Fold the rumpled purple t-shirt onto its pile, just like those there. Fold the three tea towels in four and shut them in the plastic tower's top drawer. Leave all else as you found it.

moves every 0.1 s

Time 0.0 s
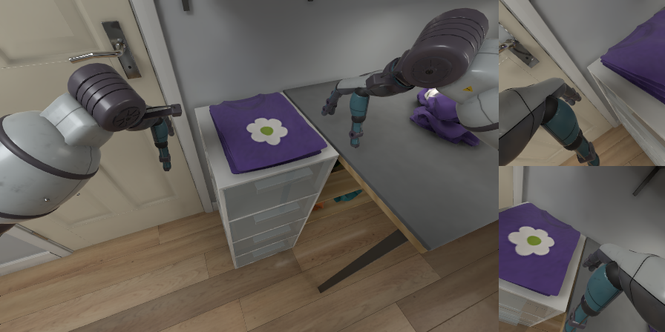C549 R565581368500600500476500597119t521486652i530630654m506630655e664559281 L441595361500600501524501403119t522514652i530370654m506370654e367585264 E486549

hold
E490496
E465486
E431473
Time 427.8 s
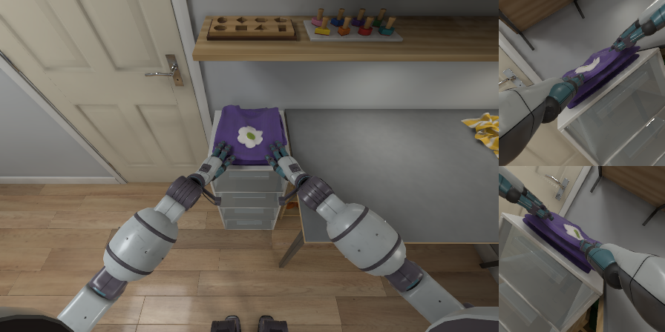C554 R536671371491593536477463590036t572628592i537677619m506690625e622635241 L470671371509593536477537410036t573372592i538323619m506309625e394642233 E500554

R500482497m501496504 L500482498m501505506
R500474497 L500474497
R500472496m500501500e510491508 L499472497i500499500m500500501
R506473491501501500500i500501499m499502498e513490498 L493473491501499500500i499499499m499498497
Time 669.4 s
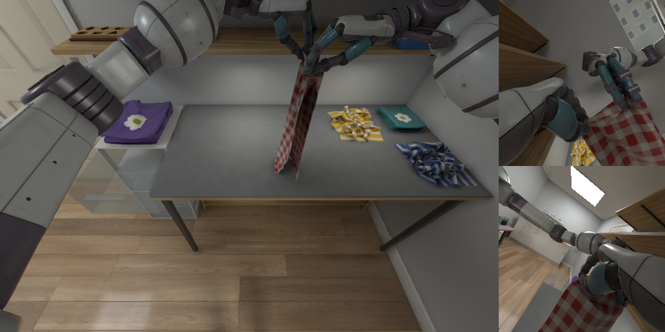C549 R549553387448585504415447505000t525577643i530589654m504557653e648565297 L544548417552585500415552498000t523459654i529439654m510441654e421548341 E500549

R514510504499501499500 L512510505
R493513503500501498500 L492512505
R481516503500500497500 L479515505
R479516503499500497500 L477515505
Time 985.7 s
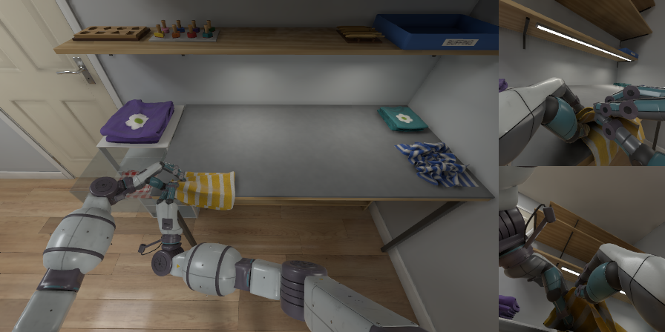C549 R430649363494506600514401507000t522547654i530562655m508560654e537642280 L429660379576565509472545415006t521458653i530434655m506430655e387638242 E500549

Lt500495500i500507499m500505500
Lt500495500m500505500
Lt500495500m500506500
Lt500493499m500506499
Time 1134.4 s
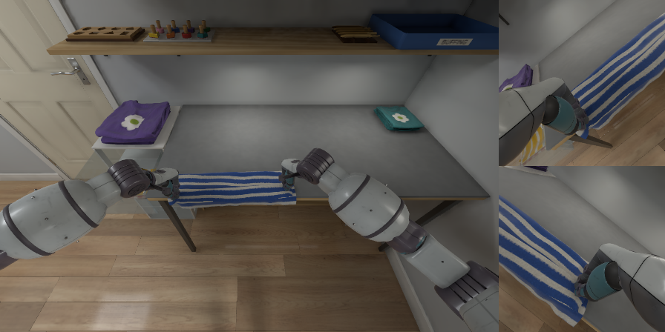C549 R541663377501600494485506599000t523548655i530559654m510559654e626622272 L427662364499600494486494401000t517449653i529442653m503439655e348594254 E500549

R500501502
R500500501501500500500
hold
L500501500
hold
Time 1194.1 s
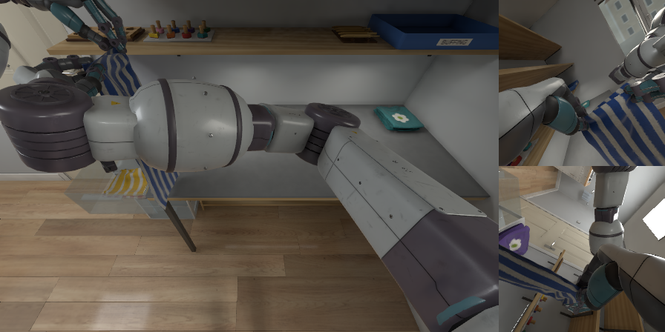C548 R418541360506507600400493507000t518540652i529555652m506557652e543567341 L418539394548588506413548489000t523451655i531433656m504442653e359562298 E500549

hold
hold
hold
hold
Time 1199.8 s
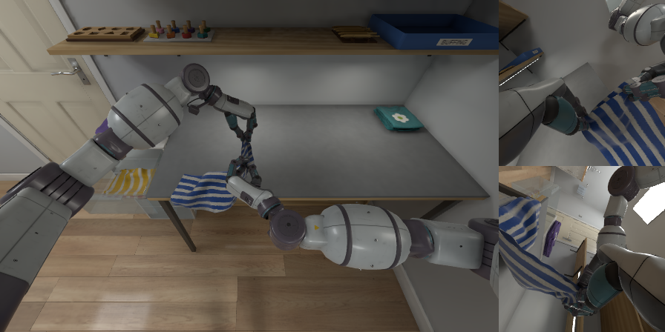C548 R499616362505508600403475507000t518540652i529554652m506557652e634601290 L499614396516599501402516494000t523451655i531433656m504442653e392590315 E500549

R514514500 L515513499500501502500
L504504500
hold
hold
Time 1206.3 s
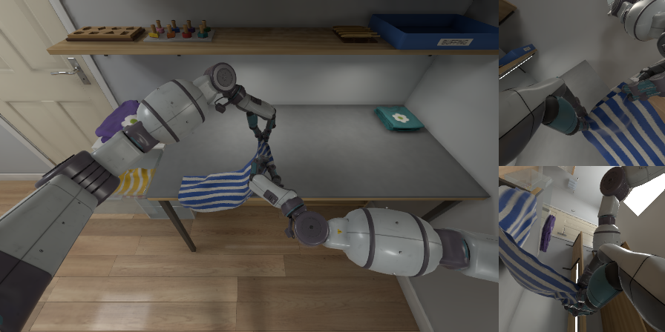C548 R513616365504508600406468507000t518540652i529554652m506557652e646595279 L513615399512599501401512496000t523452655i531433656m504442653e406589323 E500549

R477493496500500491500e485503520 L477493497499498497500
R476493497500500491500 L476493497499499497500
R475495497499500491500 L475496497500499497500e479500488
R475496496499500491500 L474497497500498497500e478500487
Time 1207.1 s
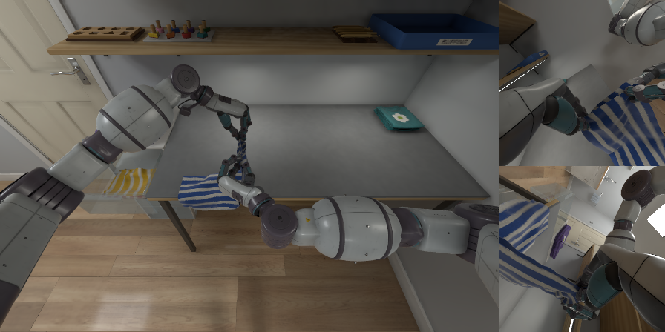C549 R492613362506506600400494507000t518540652i529554652m506557652e629599297 L492612396523597503403523490000t523452655i531433656m504442653e387591312 E500549

R474503497499500489500e473499526 L474504497500498493500
R474505497499500488500e471498527 L473505497501497492500
R474505498500500488500e470499525 L472506497501497492500
R473507497500500488500e469501522 L472507497501497493500
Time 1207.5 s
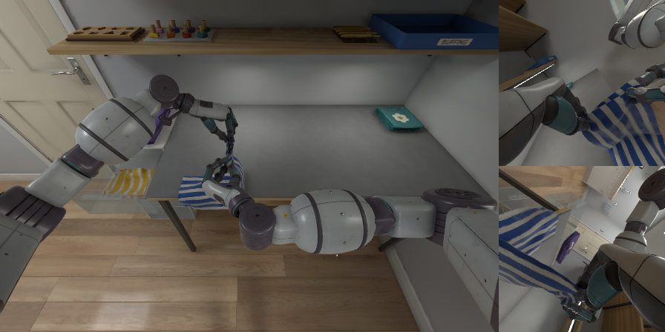C548 R481615361507504600401511507000t518540652i529554652m506557652e617599308 L481614395533594505407533487000t522451655i531433656m504442653e379595302 E500549

R474506497499500489500e468500522 L474507498501497493500
R475507498499500489500 L475507498501498492500
R475509498499500488500 L475510497500498492500
R475510498500500489500 L475511498501497492500
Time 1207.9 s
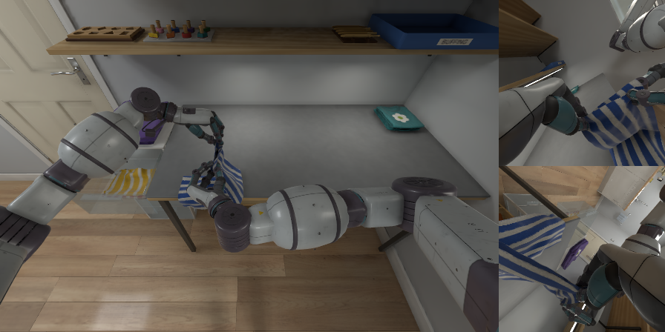C549 R470619360508503600404528507000t518541652i529554652m506557652e603599316 L470617394543590508411544485000t522451655i531433656m504442653e373599293 E500549

R476512498500500490500 L475514498501497492500
R477515497499500490500e468502512 L476517497501497492500
R478516497499500490500e468501512 L477517497502497493500
R478517498500500490500e468502510 L478518497502497493500
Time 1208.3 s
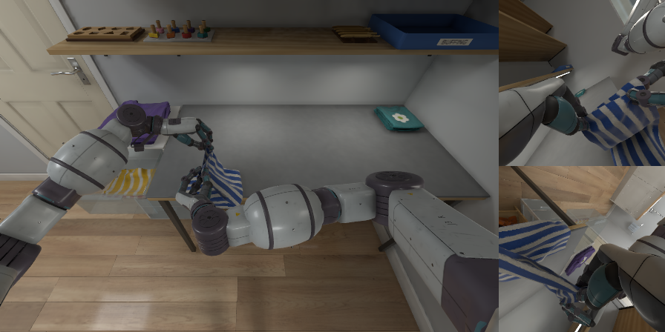C548 R460625359508502600410542507000t518541652i529554652m506557652e590600321 L460623393552584512418554482000t522451655i531433656m504442653e370605283 E500549

R478518498500500490500 L478518498501498492500
R478516498499500490500 L478517498501498492500e498510483
R480517498499500490500 L479518498501497493500
R482517498499500492500 L481518498502497494500
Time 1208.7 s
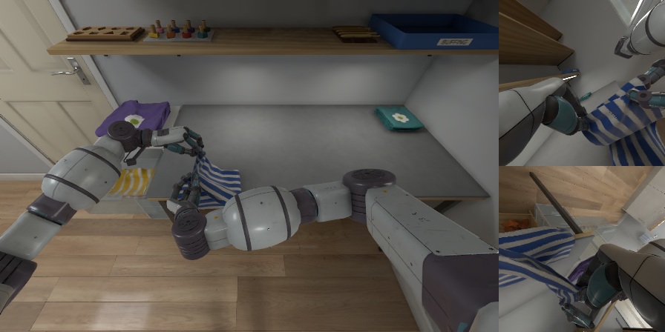C549 R451633359509501600417555507000t518541652i529554652m506557652e577602324 L452630392561578516425563480000t522451655i531433656m504442653e369610275 E500549

R484519498499500495500 L485519498502498495500
R486518498500500496500 L487519498501498496500
R488519499500500496500 L488519499501498496500
R488518499500500495500e482504500 L488519498501499495500
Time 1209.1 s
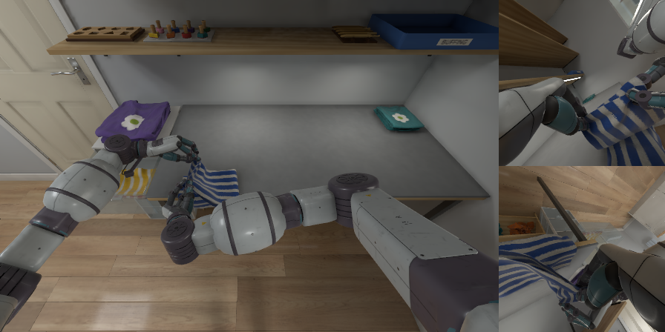C548 R445641358509500600420560507000t518541652i529554652m506557652e569605323 L446638391566573519430569480000t522451655i531433656m504442653e371615270 E500549

R487518499500500495500e482503500 L487519498501499495500
R486518499499500496500e482504499 L487519499501498496500
R488518498499500496500 L488517499501498496500
R493511498 L493511499
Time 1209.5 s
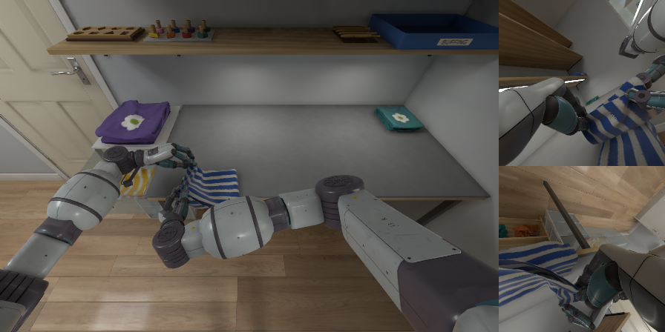C548 R440648357509500600425565507000t518541652i529554652m506557652e561607323 L441646391570568522435573479000t522451655i531433656m504442653e374619268 E500549

R497504499
hold
hold
hold
hold
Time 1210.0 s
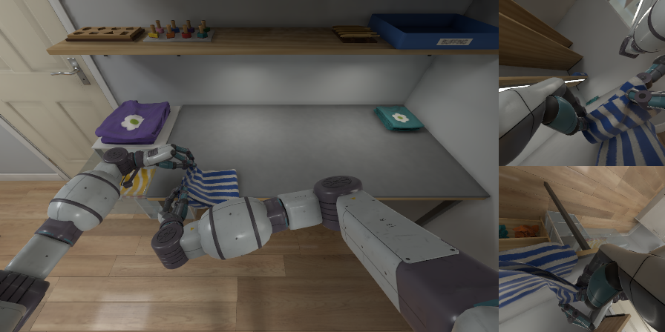C548 R440648357509500600425565507000t518541652i529554652m506557652e560607322 L441646391570568522435573480000t522451655i531433656m504442653e374620267 E500549

L499500500
R499500500 L499500500
hold
hold
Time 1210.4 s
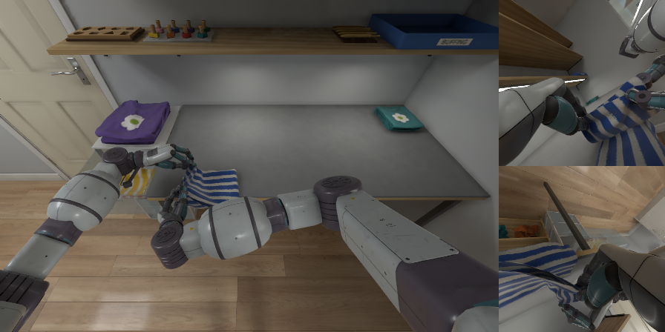C548 R439648357509500600425565507000t518541652i529554652m506557652e560607322 L440646391570568522435573479000t522451655i531433656m504442653e374620267 E500549

hold
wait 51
R498506499 L496505500
R495511499500500499500 L491510499501499499500
R494514499 L490513499501499498500
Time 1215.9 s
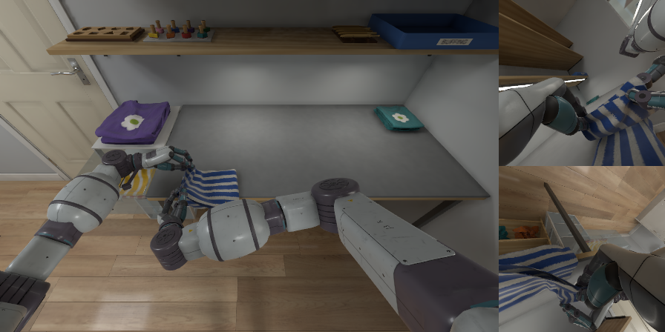C548 R438651357509500600425566507000t518541652i529554652m506557652e559609322 L438649390570567523436574480000t522451655i531433656m504442653e375620267 E500549

R494513500500500499500 L490512499500499498500e501502498
R494513499 L491512499500499499500e500500498
R494513499500500499500 L491512499500499499500
R495512498 L493511499
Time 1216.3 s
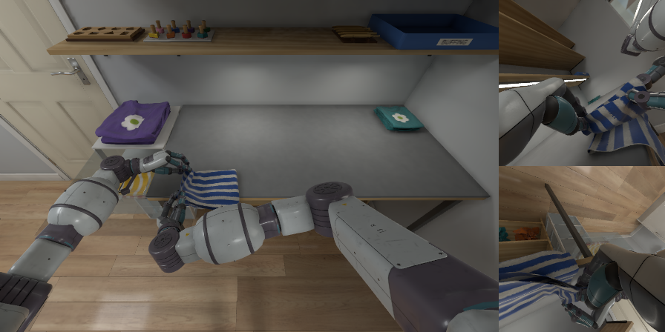C548 R436657357510500600426567507000t518541652i529554652m506557652e555611320 L434654390572566524438575479000t522451655i531433656m504442653e375621266 E500549

R496512499 L494511499
R497511499 L495511499
R497512499500499500500e496502499 L496510499
R497512499 L496511499
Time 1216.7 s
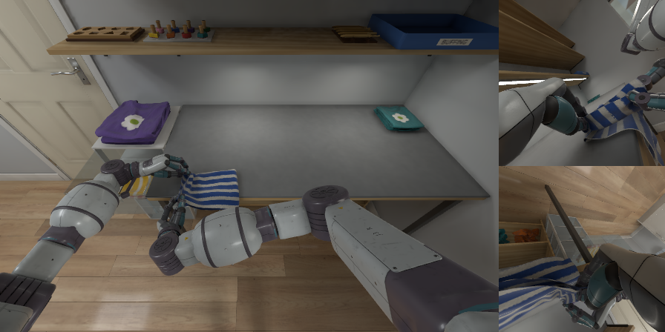C548 R434662356509499600426567507000t518541652i529554652m506557652e554613318 L432658389572566524438575479000t522451655i531433656m504442653e377622266 E500549

R497511499 L495510500
hold
hold
R500500500
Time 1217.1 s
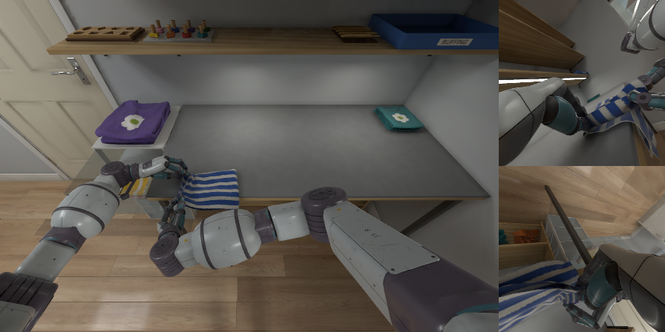C548 R434664356509499600426567507000t518541652i529554652m506557652e553614318 L431660390572566524438575479000t522451655i531433656m504442653e378623267 E500549

hold
L500501499
hold
hold
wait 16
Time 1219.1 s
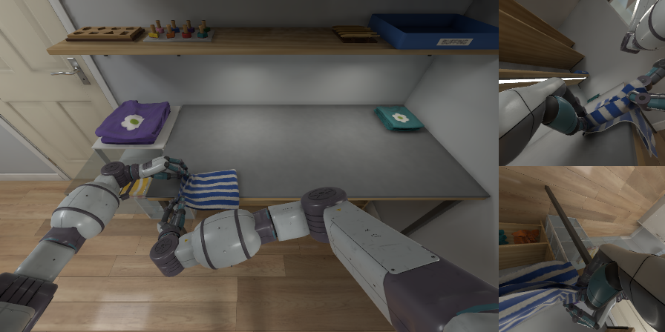C548 R434664356509500600426567507000t518541652i529554652m506557652e553614318 L431660389571566524438575479000t522451655i531433656m504442653e377623267 E500549

R500500500500500497500
R499501499500500495500t507527490i499491495m501498498
R499501499500500496500t505508498i500511502m500513501
Rt504494501i502525503m500520502
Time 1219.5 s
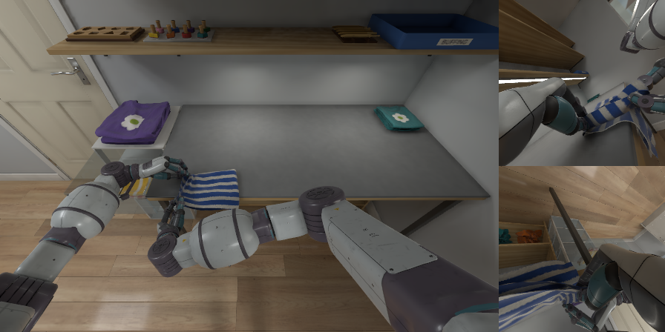C548 R433665356509499600429570507000t516542652i527558653m506561653e551613318 L431660389571566524438575479000t522451655i531433656m504442653e377623267 E500549

Rt505490502i503524503m500516501
Rt502488502i502520500m500516501
Rt501495501i500508500m500509501
Rt500499500i500502500
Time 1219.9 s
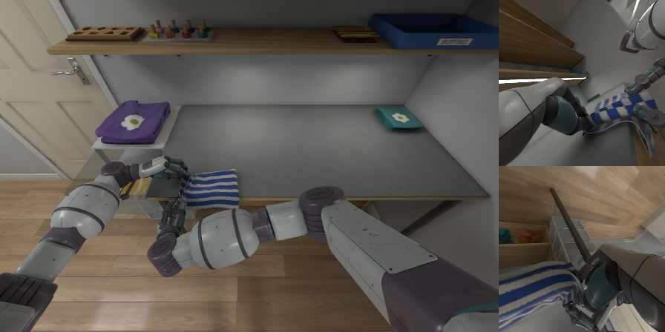C548 R433665356509499600429570507030t522533654i530584655m506583654e551613318 L431660389571566524438575479000t522451655i531433656m504442653e377623267 E500549

Ri500499500m500501500
hold
hold
hold
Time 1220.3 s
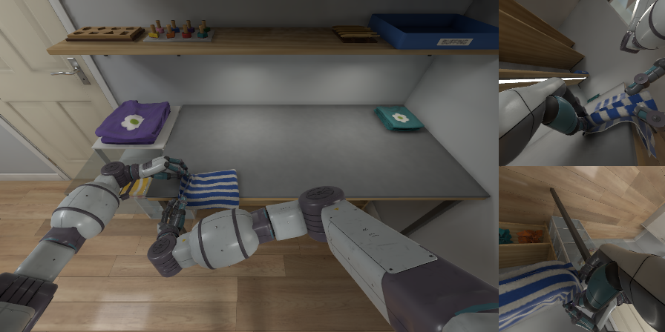C548 R433665356509499600429570507030t521533653i530583655m506583654e551613318 L431660389571566524438575479000t522451655i531433656m504442653e377623267 E500549

hold
hold
hold
R498501496
R496503491
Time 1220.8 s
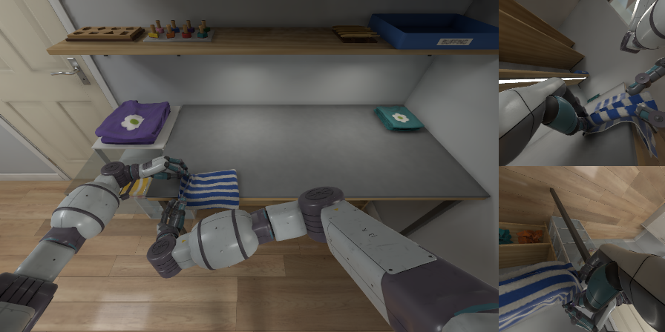C549 R433665355509499600429570507030t521533653i530583655m506583654e551613318 L431660389571566524438575479000t522451655i531433656m504442653e377623266 E500549

R495505488
R496504488
R497503488500500501500
R498502488e497503497
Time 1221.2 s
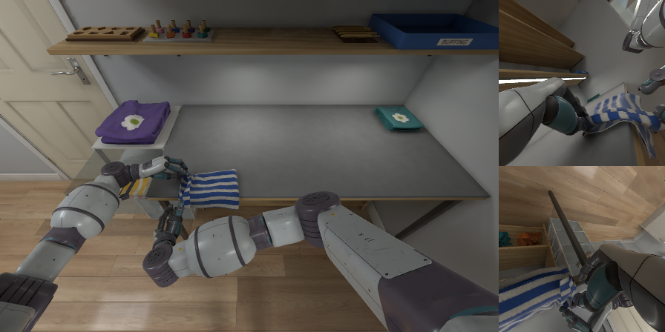C548 R431667350509499600429570507030t521533653i530583655m506583654e549616316 L431660389571566524438575479000t522451655i531433656m504442653e377623267 E500549

R499502488500500502500e498502497
R499501488
R499502488500500501500 L500500500
R499502488500500502500
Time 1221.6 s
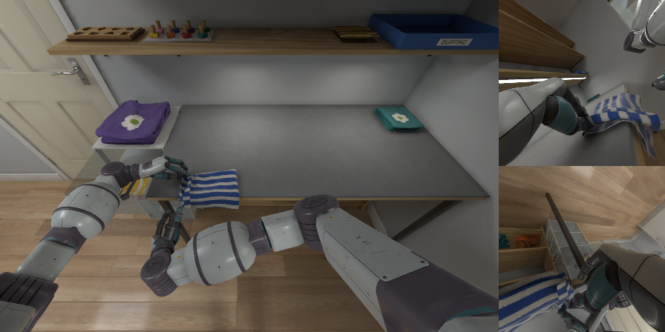C548 R431667344509500600427568506030t521533653i530583655m506583654e548618314 L431660389571566524438575479000t522451655i531433656m504442653e378623267 E500549

R499501489
R499501490500500501500
R499501493500500501500
hold
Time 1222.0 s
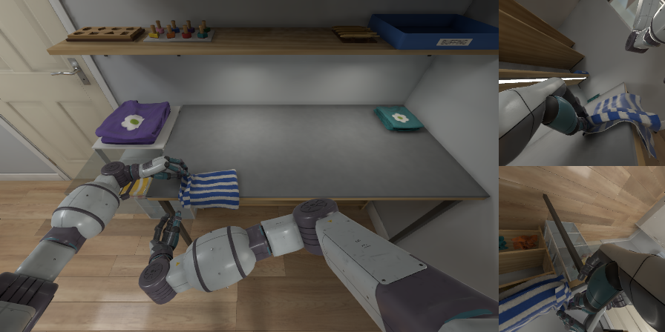C548 R431668341509500600426567507030t521533653i530583655m506583654e548620312 L431660389571566524438575479000t522451655i531433656m504442653e378623267 E500549

hold
hold
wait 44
R504496502495502505500t500504500i500497500m500497500
R507491503490504510500t500506500i500495500m500495500
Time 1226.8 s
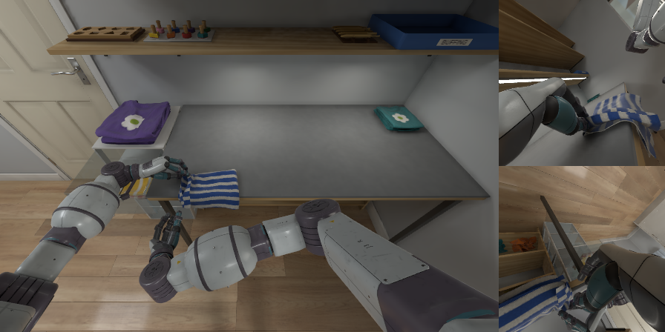C548 R432667341510505599423563505027t521535653i530581655m506582654e550620312 L431660389572566524438575479000t522451655i531433656m504442653e378623267 E500549

R509489504488505512500i500495500
R509490504489505512500t500505500i500495500m500495500e518500501
R509490505489505512500t500505500i500495500m500495500
R508490505488504512500t500505500i500495500m500495500
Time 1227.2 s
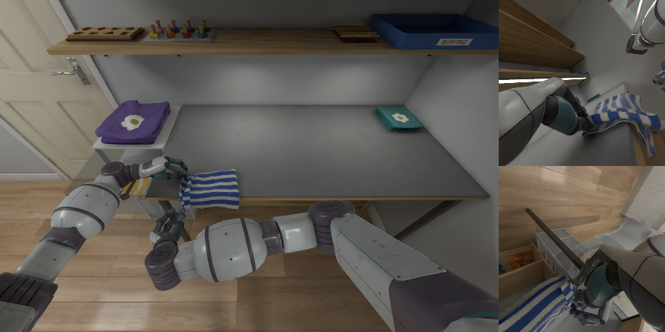C548 R436663343515525596413549501013t522541654i530575655m506575654e558620312 L431660389571566524438575479000t522451655i531433656m504442653e378623267 E500549

R508490504488504512500t500505500i500495500m500495500
R510490504489505512500t500505500i500495500m500495500
R509491505489505512500t500505500i500495500m500495500
R509493507489504511500t500505500i500494500m500495500
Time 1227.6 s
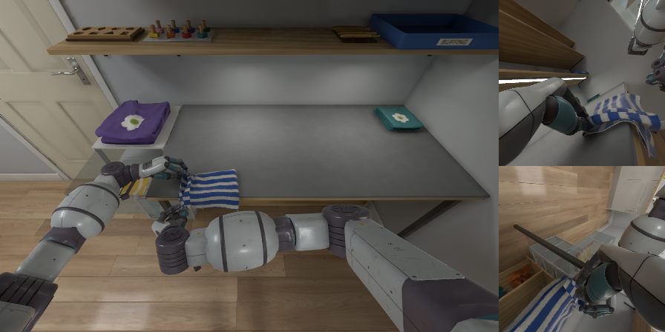C548 R439660345515544589406533500001t522547654i530569655m506569655e566621310 L431660389571566524438575479000t522451655i531433656m504442653e377623267 E500549

R509494509489503511500t500505500i500495500m500495500
R510497512488502511500t500504499i500497499m500499500
R510499514488502510500t501517494i499489495m500494497
R510500514489502510500t503527489i499482492m500491496
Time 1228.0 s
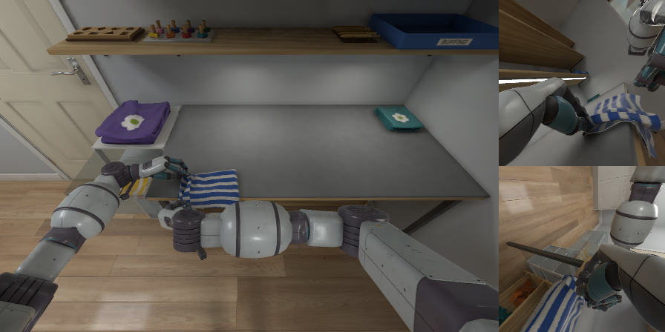C548 R443660349510560579402518499000t521553653i530565654m506564653e575621309 L431660389571566524438575479000t522451655i531433656m504442653e377623267 E500549

R510501514489502510500t503522491i499484494m500493497e522494500
R509501514488501510500t502513495i500489496m500498499
R509501515488501510500t501504498i500495498m500501500
R507503514489501510500t500499499i500499499m500502501
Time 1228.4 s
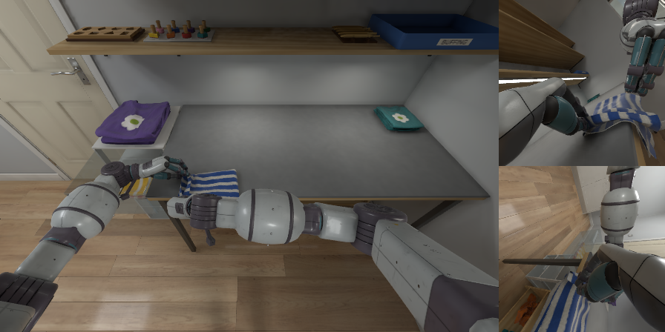C548 R447661355502574567400504499000t521552652i531565655m505563653e584618309 L431660389571566524438575479000t522451655i531433656m504442653e377623267 E500549

R504505512494501506500
R501507511498501502500
R498509509i500498500
R496509509
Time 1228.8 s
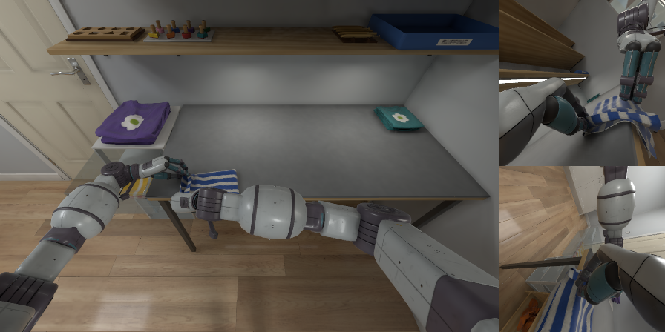C548 R447664359500577564400500500000t520551652i531566655m505564654e585618309 L431660389571566524438575479000t522451655i531433656m504442653e378623267 E500549

R497506505
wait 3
Rt501503499
Rt501503500
hold
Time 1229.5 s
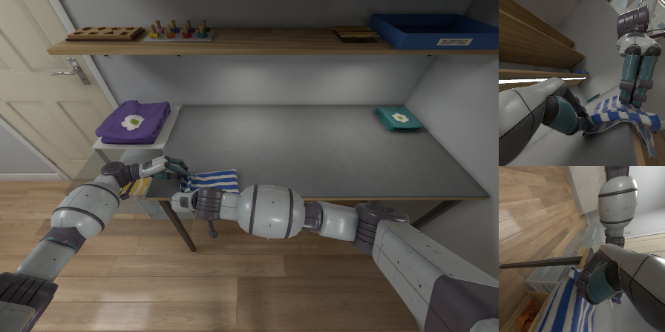C548 R446665360500576564400500500000t520551652i531565655m505564654e584618309 L431660389571566524438575479000t522451655i531433656m504442653e378623267 E500549

hold
Ri499498499
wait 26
Ri501498499
hold
Rt500502499i500498500
hold
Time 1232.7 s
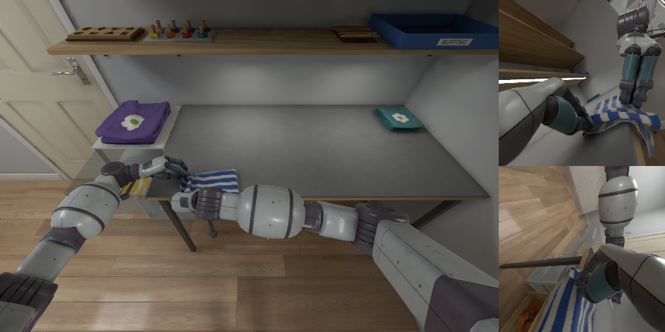C548 R446665360500576564400500500000t520551652i531566655m505564654e584618309 L431660389571566524438575479000t522451655i531433656m504442653e377623267 E500549

R498500501
R495501501t501502499i500498499
R493501501
R492502501
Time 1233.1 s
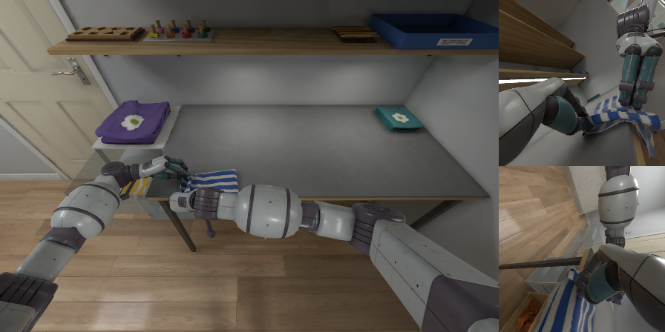C548 R444666360500576564400500500000t520551652i531565655m505564654e583619309 L431660389571566524438575479000t522451655i531433656m504442653e377623267 E500549

R491501501
R491501500t501505499i499496499m501499500
R490500500t503520493i499487495m501495498
R489500500t505532486i498478490m501490495
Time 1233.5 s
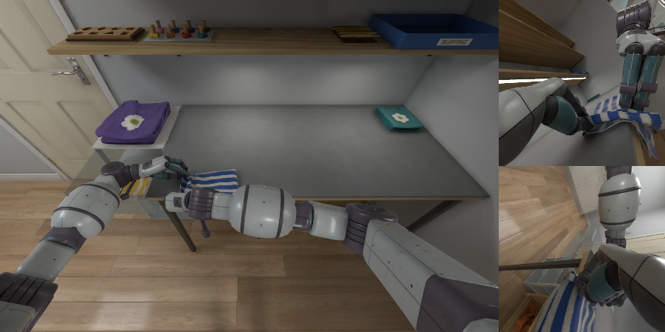C548 R440666360500576564400500500000t520554652i531564655m506563654e579619310 L431660389571566524438575479000t522451655i531433656m504442653e377623267 E500549

R489500500t506535483i498476488m501490494
R489500500
R489500500i498475488
R489500500
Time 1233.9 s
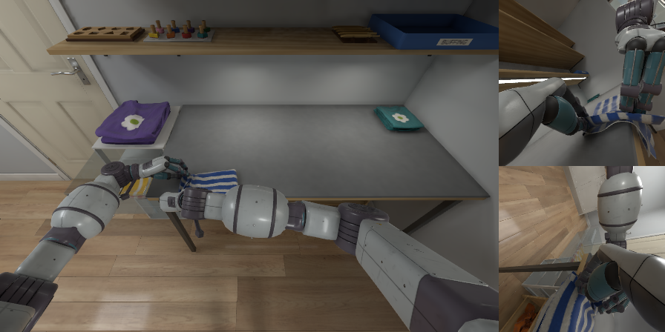C548 R435666360500576564400500500000t520556651i530564655m507563653e574620310 L431660389571566524438575479000t522451655i531433656m504442653e377623267 E500549

R489500500
R489500500
R489500500e491498504
R490500500
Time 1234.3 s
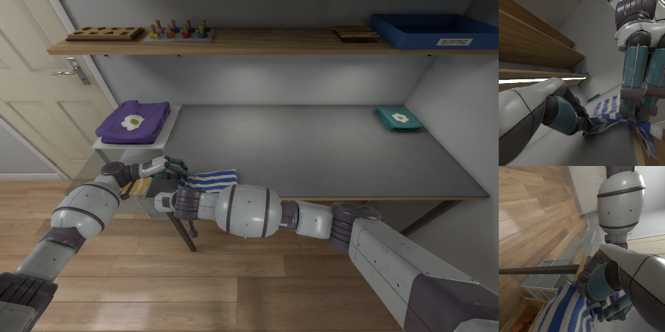C548 R431666360500576565400500500000t520555651i531564655m507563653e570620311 L431660389571566524438575479000t522451655i531433656m504442653e377623267 E500549

R493499500
hold
hold
R500500500
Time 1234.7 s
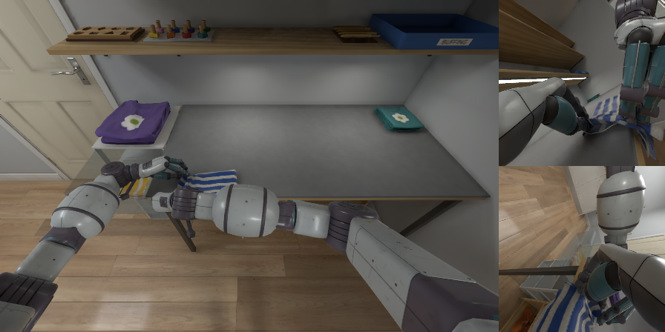C548 R429666360500576564400500500000t520555651i531564655m507563653e568620312 L431660389571566524438575479000t522451655i531433656m504442653e377623267 E500549

hold
hold
hold
hold
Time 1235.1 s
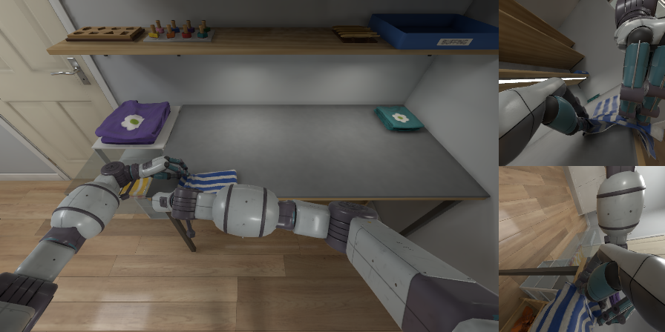C548 R429666360500576564400500500000t520555651i531564655m507563653e568620311 L431660389571566524438575479000t522451655i531433656m504442653e377623267 E500549

hold
hold
hold
hold
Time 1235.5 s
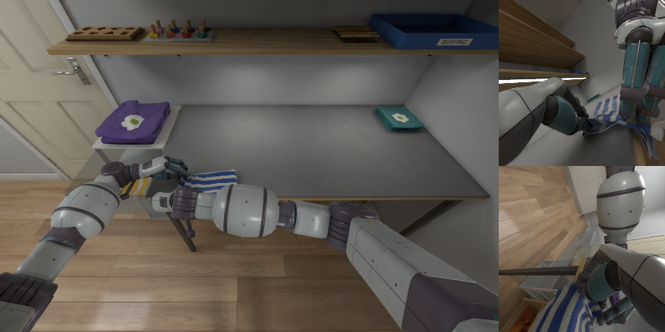C548 R429666360500576564400500500000t520555651i531564655m507563653e568620311 L431660389571566524438575479000t522451655i531433656m504442653e377623267 E500549

hold
hold
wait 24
R496500500
R492500500
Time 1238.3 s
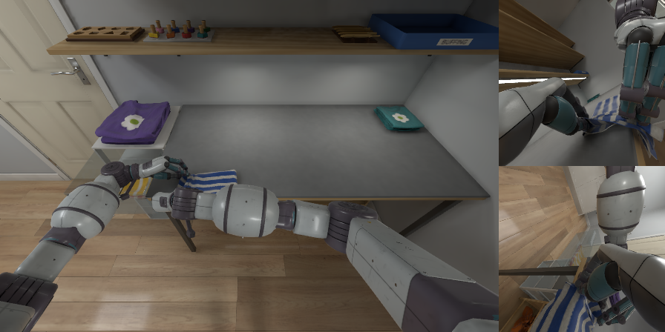C548 R429666360500576564400500500000t520555651i531564655m507563653e567620311 L431660389571566524438575479000t522451655i531433656m504442653e377623267 E500549

R490500500
R491500500
R490500500
R490500500
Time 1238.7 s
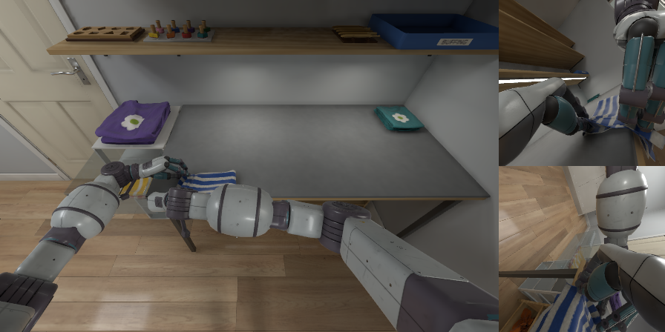C548 R425666360500576564400500500000t520555651i531564655m507563653e563620312 L431660389571566524438575479000t522451655i531433656m504442653e377623267 E500549

R492500500
R494500499
R494499499
R493499499
